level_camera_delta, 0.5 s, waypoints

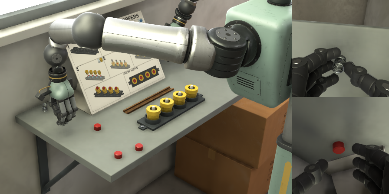R 100 879 1944, -42 86 -28, 48 -5 -88, 37, tips 0 -28 145, 23 26 146, 0 26 147, -23 26 147. L -259 886 1414, 4 100 -3, -74 5 67, 13, tips 0 13 144, 23 -9 145, 0 -18 148, -23 -8 145. Base. Camera 942, 1 49 87, 100 -3 0

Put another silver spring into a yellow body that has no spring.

R500500500500500500501t500500500m500500500r500500501 L608475538498500497487t500493498i500500500m500512496r500501500 B500500500
